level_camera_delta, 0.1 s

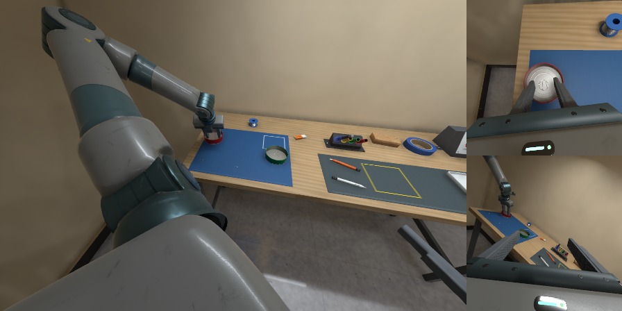R 376 270 118, -22 7 97, 90 -38 23, 128. L -104 490 655, 2 88 48, 100 0 -3, 50. Camera 514, 0 70 72, 100 0 0

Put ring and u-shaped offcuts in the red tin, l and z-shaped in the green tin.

R500500500500500500500 L500500500500500500500
